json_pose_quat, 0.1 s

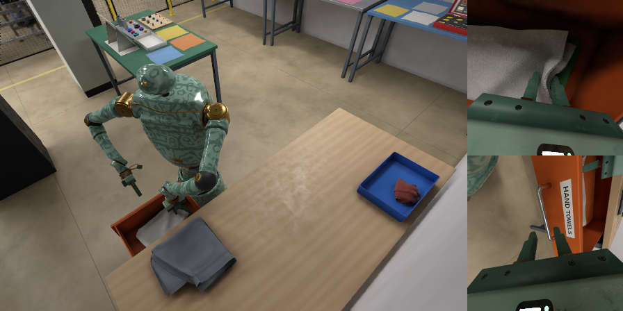R 321 -208 744, 40 58 -71, 41 58 70, 33. L 348 37 701, 0 -1 -100, -81 59 -1, 24. Base. Camera 948 606 1975, -62 -22 -75, -26 96 -6
{"right": {"position": [0.321, -0.208, 0.744], "rotation": [0.114, 0.281, 0.881, 0.364], "gripper": 0.033}, "left": {"position": [0.348, 0.037, 0.701], "rotation": [0.001, -0.455, 0.891, -0.003], "gripper": 0.024}, "base": [0.000, 0.000, 0.000]}

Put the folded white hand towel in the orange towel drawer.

{"left": {"position": [0.341, 0.043, 0.700], "rotation": [-0.015, -0.454, 0.890, 0.030]}}
